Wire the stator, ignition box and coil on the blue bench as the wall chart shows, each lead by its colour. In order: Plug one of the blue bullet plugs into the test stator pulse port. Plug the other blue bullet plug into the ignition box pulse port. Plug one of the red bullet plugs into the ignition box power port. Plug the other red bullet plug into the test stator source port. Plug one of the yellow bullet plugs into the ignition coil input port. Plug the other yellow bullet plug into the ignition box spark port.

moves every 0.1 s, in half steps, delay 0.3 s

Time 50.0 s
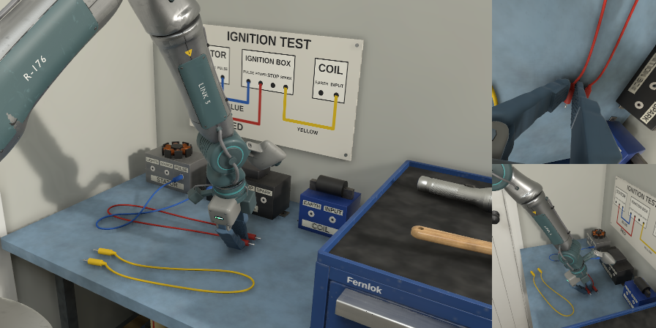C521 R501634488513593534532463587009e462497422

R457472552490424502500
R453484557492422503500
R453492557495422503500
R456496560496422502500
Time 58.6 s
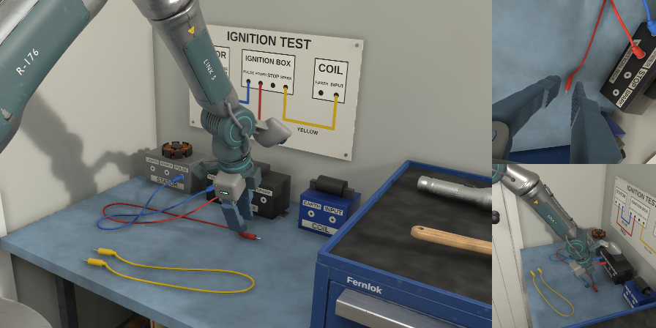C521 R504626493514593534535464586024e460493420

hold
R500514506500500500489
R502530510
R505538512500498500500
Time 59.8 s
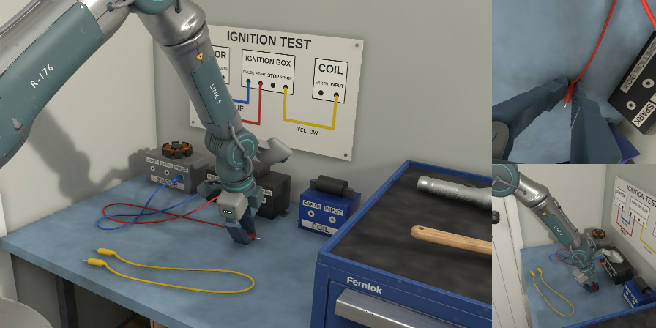C521 R505637496513593533535464587013e464502425

R500502500500500500497
hold
hold
hold
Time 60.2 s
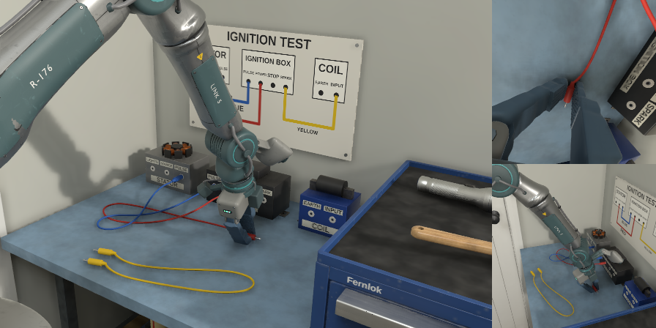C521 R505637496513594533535465587013e464502426

R500502500501500498497
hold
hold
hold
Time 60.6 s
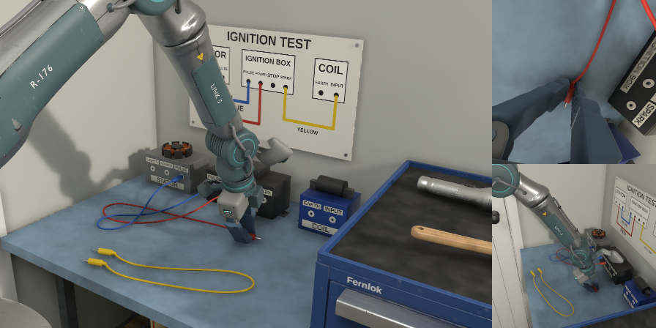C521 R505637496513594533535465587010e464502426

R499478502501500498500
R495452503503496497500
R474432514501480498500
R448428529499464502500
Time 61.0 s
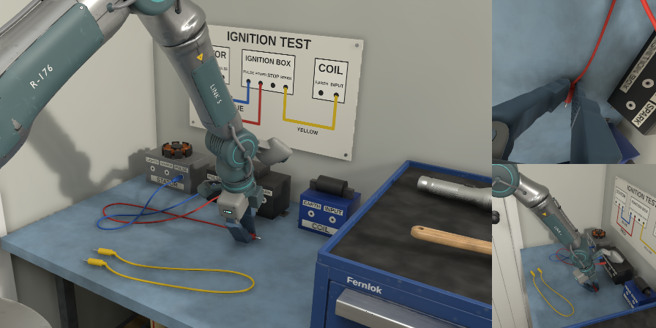C521 R505637497513593533534464587009e464502426

R425438546497454503500
R410454557497448503500
R403468562496444505500
R401476562498444506500
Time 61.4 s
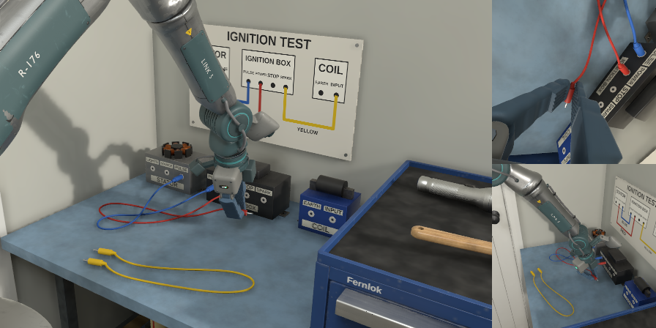C521 R500625500509593535521463591009e459495422

R398486562499442507500
R398494562501442508500
R399502563503442508500
R401510562505442510500
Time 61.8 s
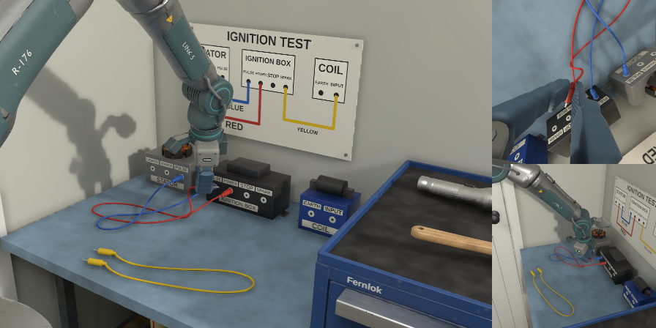C521 R477617515491594532479466592009e452496426

R402516560506444511500
R409522564509444511500
R431528567513452509500
R458532567515462508500
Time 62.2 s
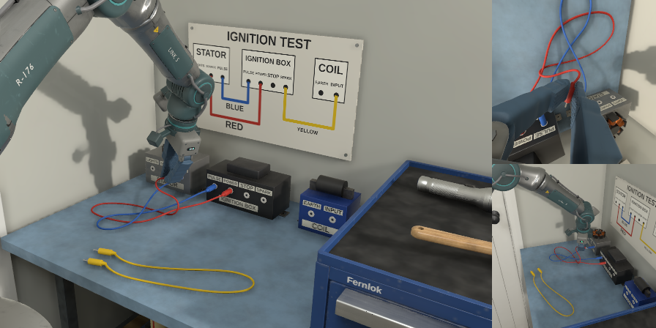C521 R457618528475593526448464577009e447505436

R488526553514478505500
R508520536511494502500
R511508518
R505502504
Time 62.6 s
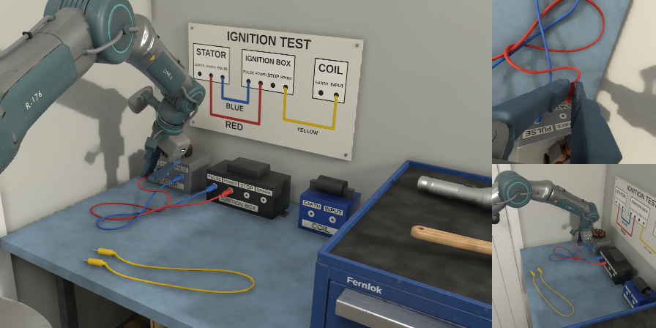C521 R442624544461589522425455548009e444523447

hold
hold
hold
hold
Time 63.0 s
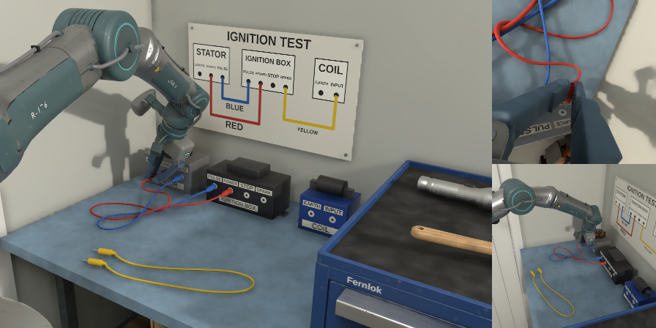C521 R443627548460588524425453546009e445529449

hold
hold
hold
R501496496
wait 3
R503496500
R506496502
R507496504
R507496504
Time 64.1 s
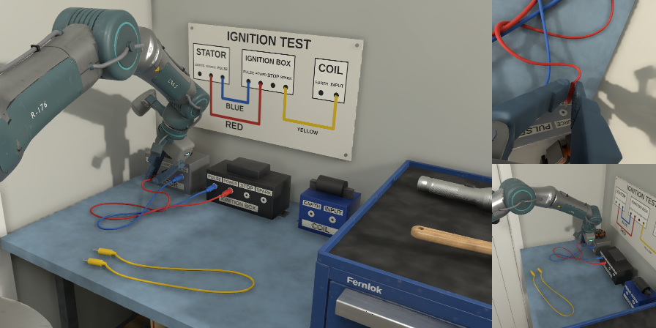C521 R444627548460588525425453546009e445529449

R506498505
R506498505
R506496505
R506496505
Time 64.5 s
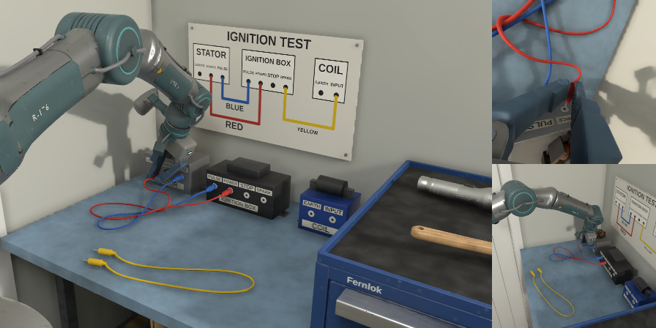C521 R445626549460588525425453546009e446531449

R509496508
R509496508
R508496507
R506496502
